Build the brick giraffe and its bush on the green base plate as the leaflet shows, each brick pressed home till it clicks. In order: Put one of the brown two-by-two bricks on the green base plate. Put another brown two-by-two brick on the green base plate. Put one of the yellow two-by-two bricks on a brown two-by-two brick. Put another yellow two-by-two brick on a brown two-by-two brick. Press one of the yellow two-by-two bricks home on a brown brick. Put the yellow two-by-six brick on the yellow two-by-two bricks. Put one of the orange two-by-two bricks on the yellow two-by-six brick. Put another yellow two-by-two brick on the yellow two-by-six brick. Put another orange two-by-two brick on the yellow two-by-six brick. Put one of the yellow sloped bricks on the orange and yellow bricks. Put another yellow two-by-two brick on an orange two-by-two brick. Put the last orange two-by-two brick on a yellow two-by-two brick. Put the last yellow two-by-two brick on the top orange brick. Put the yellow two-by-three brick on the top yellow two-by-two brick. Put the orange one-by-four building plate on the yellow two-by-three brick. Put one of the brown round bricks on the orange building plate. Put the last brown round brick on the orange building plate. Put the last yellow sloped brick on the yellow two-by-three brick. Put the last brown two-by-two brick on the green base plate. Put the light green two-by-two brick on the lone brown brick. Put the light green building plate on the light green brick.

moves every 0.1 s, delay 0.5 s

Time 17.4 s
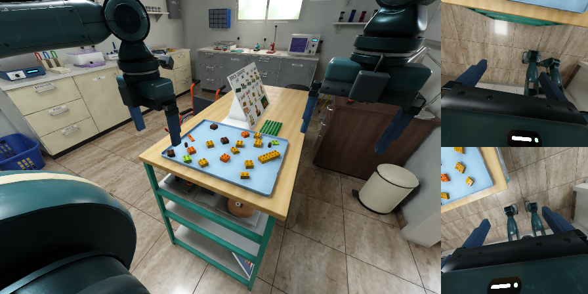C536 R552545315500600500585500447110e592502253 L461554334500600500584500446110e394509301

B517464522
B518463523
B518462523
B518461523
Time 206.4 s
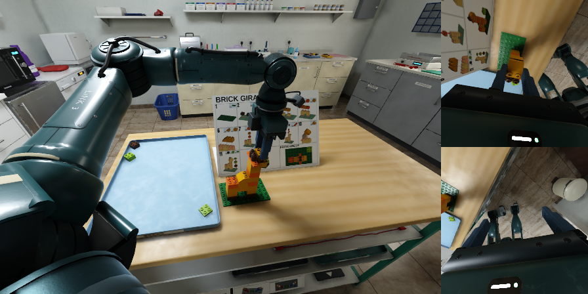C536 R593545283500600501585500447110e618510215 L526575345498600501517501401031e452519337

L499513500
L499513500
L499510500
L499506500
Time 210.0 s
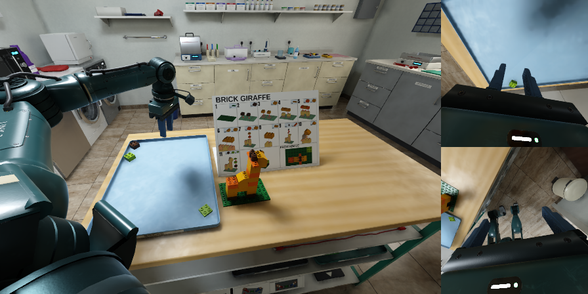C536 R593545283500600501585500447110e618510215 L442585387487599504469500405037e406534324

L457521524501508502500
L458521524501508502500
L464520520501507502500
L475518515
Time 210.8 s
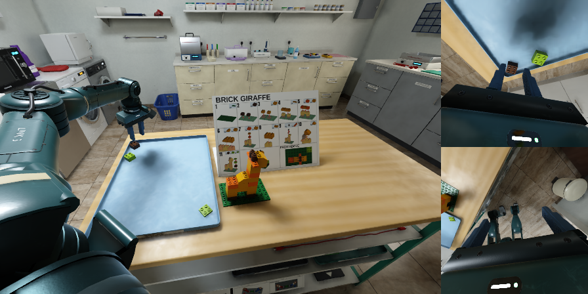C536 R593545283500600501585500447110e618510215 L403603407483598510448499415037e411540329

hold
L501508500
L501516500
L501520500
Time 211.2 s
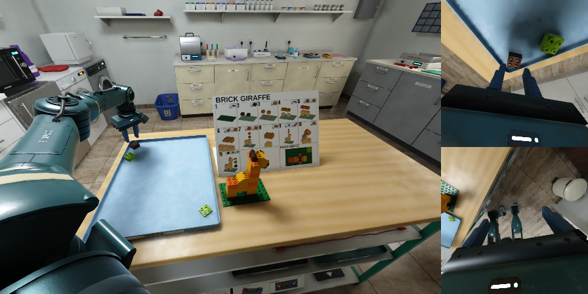C536 R593545283500600501585500447110e618510215 L397608411482598511446500416037e415543331

L501519500
L500514500
L500508500
hold
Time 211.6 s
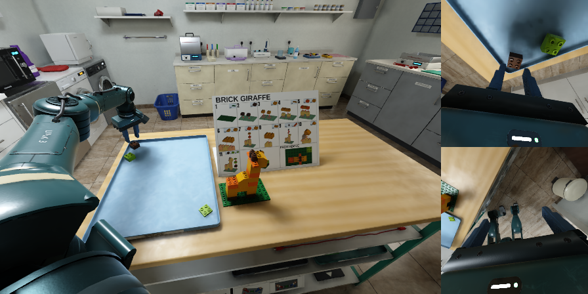C536 R593545283500600501585500447110e618510215 L397609411482598511446500416037e415543331

hold
L500500500500500500463
hold
hold
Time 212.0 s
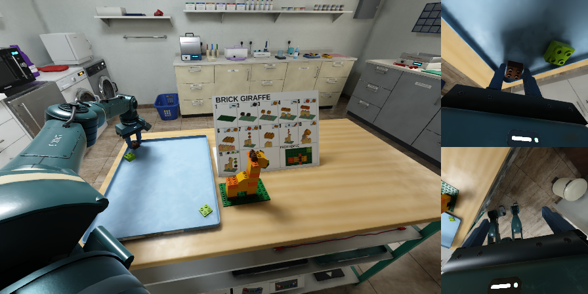C536 R593545283500600501585500447110e618510215 L397617411482598511446500416037e418548332

hold
hold
hold
L505484497500499500500
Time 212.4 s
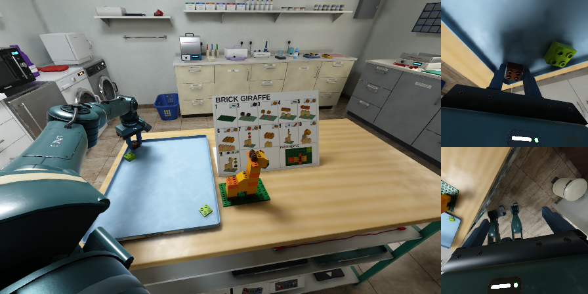C536 R593545283500600501585500447110e618510215 L398617411482598511446500416032e418548332

L510469492500497500500
Re500501500 L515465485500490500500e476477486
L521471480500484500500e480482486
L526477477500482500500e483487487
L529481476500481499500
L531485475500481499500
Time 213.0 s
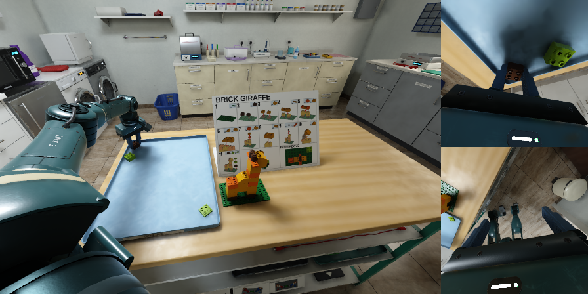C536 R593545283500600500585500447110e618510215 L398615410482598511446500416031e416546331

L533488475499481499500
L534490476499481500500
L536492476499481500500
L537493476500481499500
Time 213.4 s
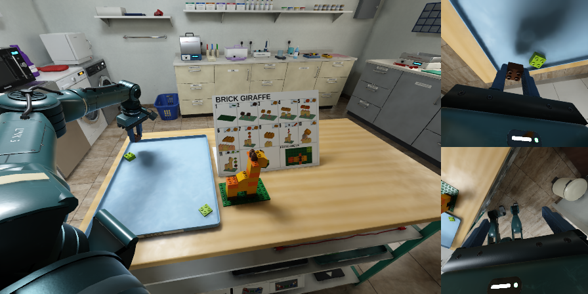C536 R593545283500600500585500447110e618510215 L407601403480598508464500407031e406538325

L537494477500481499500
L537495479499481499500e509493506
L538496480499481499500
L539496480500481499500
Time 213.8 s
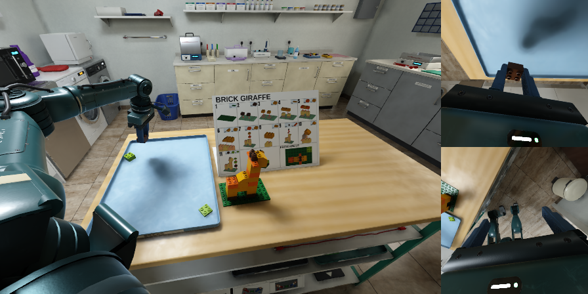C536 R593545283500600500585500447110e618510215 L421596392479598502492501400031e403536322

L539498480500481499500
L540499482499481500500
L541499483499481500500
L540500483500481499500e518494510
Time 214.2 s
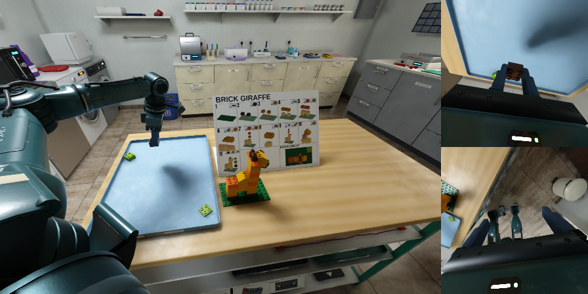C536 R593545283500600500585500447110e618510215 L437593382479598496520500402031e405535324

L540500484500481499500e520493510
L541500486500481499500
L542502487500481499500
L542502487500481499500
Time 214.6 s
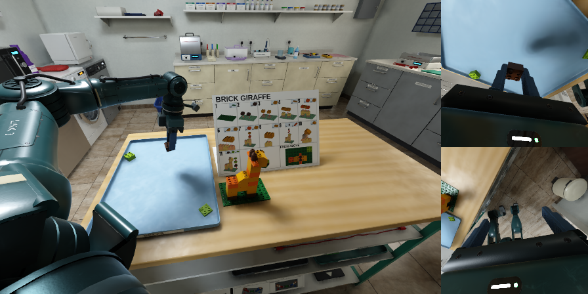C536 R593544283500600501585500447110e618510215 L454591374481598490547500412031e411533328

L541502488500481499500
L541504489500481499500e526497508
L542505490500482500500e530497508
L543505492500482500500e531499507
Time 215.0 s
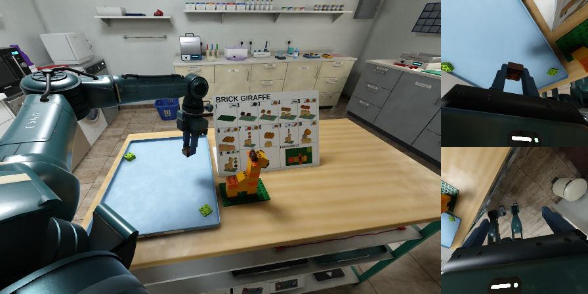C536 R593545283500600501585500447110e618510215 L474591367485598485572500431031e423530334

L542506493500481499500e530501506
L542508494500481499500e529502504
L542510495500481499500
L541513496500482500500
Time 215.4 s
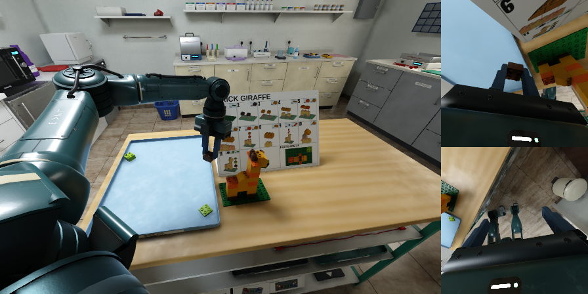C536 R593545283500600501585500447110e618510215 L490592362490598482587500451031e431530336

L540516498500482499500
L535522500501481499500
L529526501501482499500
L518527501500488500500e518512499
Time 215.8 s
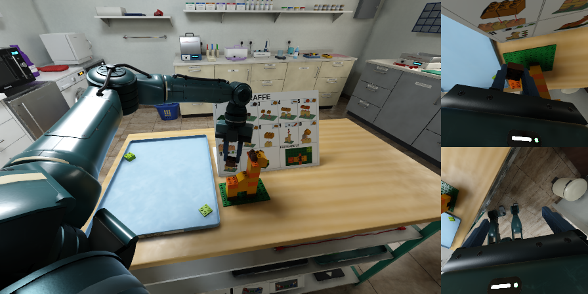C536 R593545283500600501585500447110e618510215 L509595359495598479597500477031e445530339

L508525501500494500500e510509499
L502517500
L500508500
hold
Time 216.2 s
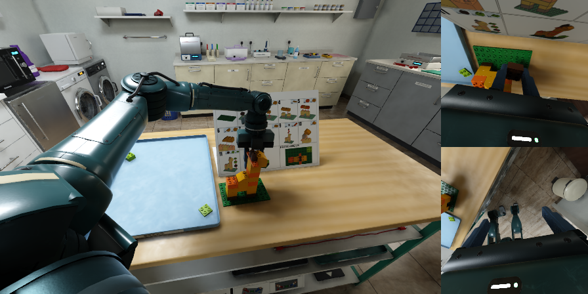C536 R593545283500600501585500447110e618510215 L526602359501598479600500506031e459534340

hold
L500500500
hold
hold
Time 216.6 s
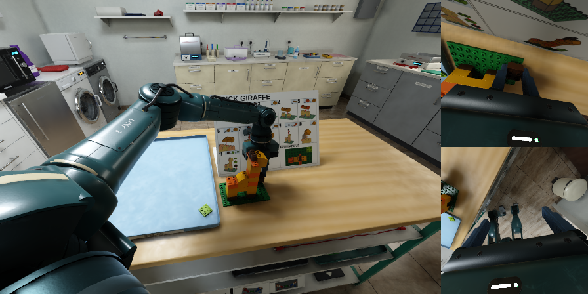C536 R593545283500600501585500447110e618510215 L531613359503598479598500518031e464539340

L501502501
L501503502
L501504502
L500504501
L500504500
L500504500
L500508499
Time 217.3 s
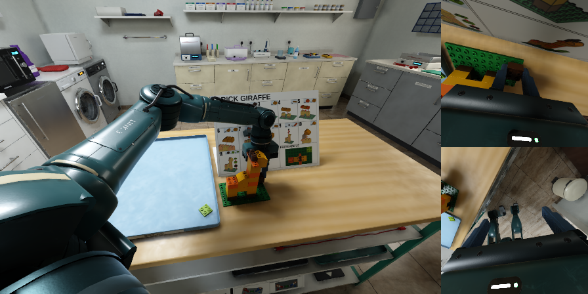C536 R593545283500600501585500447110e618510215 L531613359503598479598500518031e465540340

L500513499
L500513499
L500510499
L500506499
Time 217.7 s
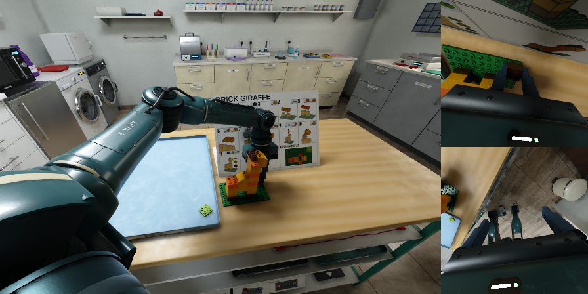C536 R593545283500600501585500447110e618510215 L532615360503598479598500518031e465541339

L500502500500500500500
L500501500
hold
hold
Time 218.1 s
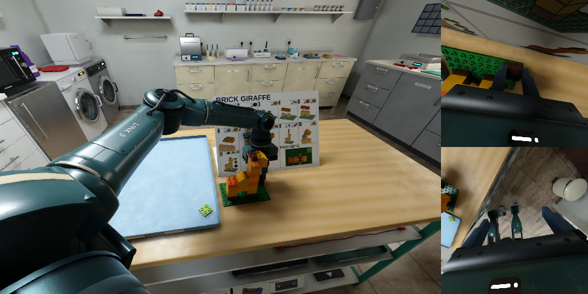C536 R593545283500600501585500447110e619510216 L532616360504598479598500517031e466542340

L500501500500500500513
hold
hold
hold
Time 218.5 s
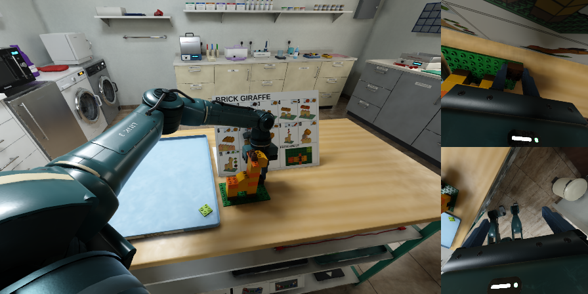C536 R593545283500600501585500447110e618510215 L532616360504598479598500517031e465542340

L500497500
L498483503500502500500
L495468507500505500493
L487459507500513500500
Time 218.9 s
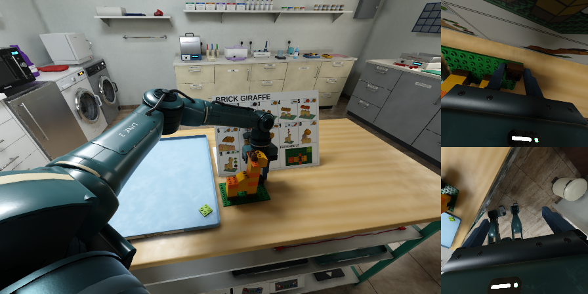C536 R593545283500600501585500447110e618510215 L532616360504598479598500517043e465542339

L477457505500520500500e484475500
L466462503500524500500e475477500
L457471501500525501500
L451480500500525501500
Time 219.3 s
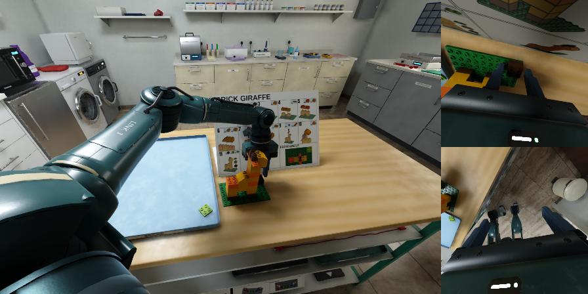C536 R593545283500600501585500447110e618510215 L531611360503598479599500515044e465541339

L448486500500525501500
L446492501500525501500
L446496502500525501500e459498492
L446499504499525501500e461499490
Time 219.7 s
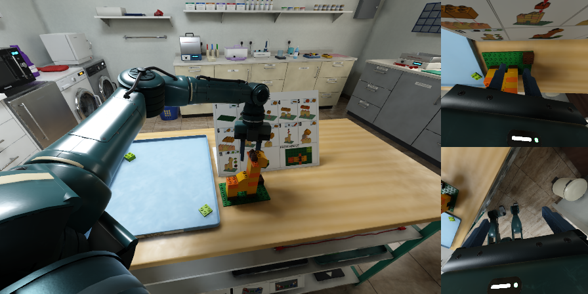C536 R593545283500600501585500447110e618510215 L517593362496598479598500480037e453530340

L446500505499525501500
L446502506500525500500
L446503507500525500500
L447505509500525501500
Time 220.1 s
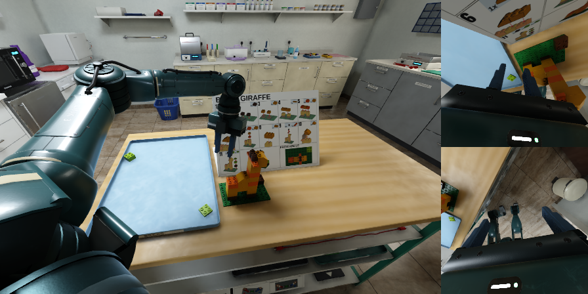C536 R593545283500600501585500447110e618510215 L497589362490598482586500450037e439529338

L448506510500525501500
L449507512500525501500
L449507513500525501500
L450508514500525501500
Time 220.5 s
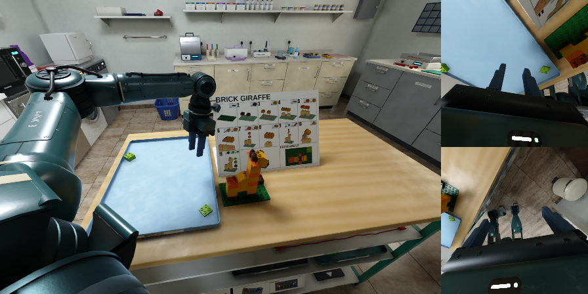C536 R593545283500600501585500447110e618510215 L473589364484598487561500421037e421530333

L451509516500525501500
L451510518500526501500
L451511519500526501500
L453512520500525500500
